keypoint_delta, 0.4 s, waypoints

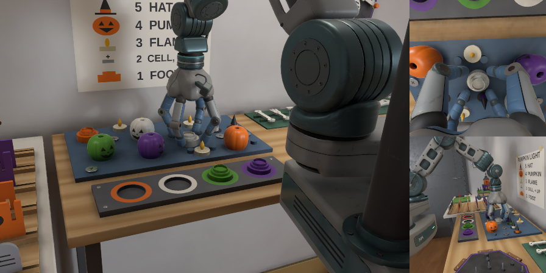R -24 342 837, 0 100 0, -92 0 40, 59, tips 0 -39 158, 39 0 158, 0 39 157, -39 0 158. Camera 377, 2 38 92, 100 -4 0

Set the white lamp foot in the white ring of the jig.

R500502500495500501504500497t500505500i494500500m500496500r505500500
